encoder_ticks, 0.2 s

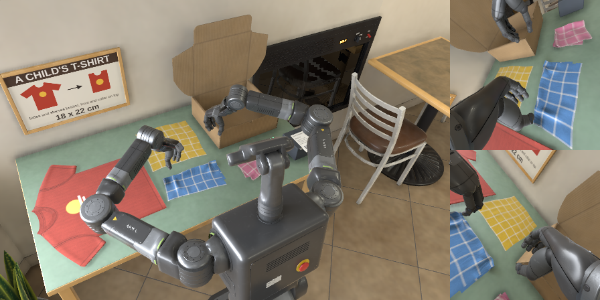R joints 107 38 -85 90 80 -72 35, 593 -134 156, -9 0 -100, 94 34 -9, 36, tips 15 21 124, 21 72 125, 4 73 125, -13 73 122, -28 75 109. L joints 95 35 -76 91 88 -69 5, 552 73 104, -9 3 -100, -61 79 8, 36, tips 15 -21 124, 21 -72 126, 4 -73 126, -13 -73 122, -27 -75 109. Torso joints 192. Base. Camera -365 417 1157, 60 -38 -71, -50 -87 4
3266,2478,1078,3071,2962,1224,2444,36,15,21,124,21,72,125,4,73,125,-13,73,122,-28,75,109,3123,2445,1178,3088,3044,1268,2103,36,15,-21,124,21,-72,126,4,-73,126,-13,-73,122,-27,-75,109,192,0,0,2048

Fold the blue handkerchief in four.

3275,2501,1094,3073,2972,1228,2398,38,15,20,124,21,72,125,4,72,125,-13,74,122,-28,76,109,3115,2455,1196,3112,3069,1273,2034,38,15,-20,124,21,-72,126,4,-73,126,-13,-74,121,-27,-75,109,192,0,0,2048
